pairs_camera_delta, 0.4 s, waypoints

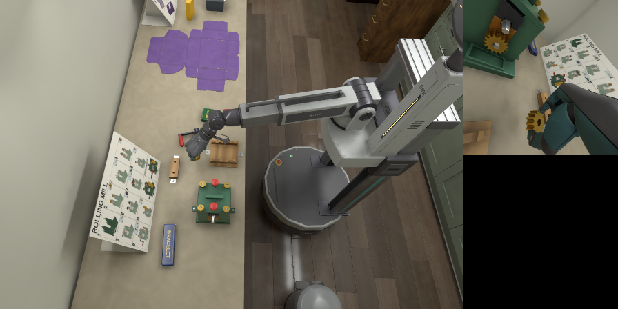R -168 8 1456, -21 35 91, -65 65 -39, 16, tips 15 20 122, 15 69 123, 7 33 70, -8 29 64, -17 31 57. Base. Camera 1370, 6 -47 -88

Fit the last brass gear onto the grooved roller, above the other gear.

position x=+33 y=+13 z=-31 rotation rx=-16.9 ry=+18.8 rz=+5.2 grip=-15 thumb thumb_x=+2 thumb_y=+25 thumb_z=-7 index index_x=+4 index_y=-24 index_z=-6 middle middle_x=+0 middle_y=+0 middle_z=+0 ring ring_x=+0 ring_y=+0 ring_z=-1 little little_x=+1 little_y=+0 little_z=+1 | base forward=+0 left=+0 turn_left=+0.0
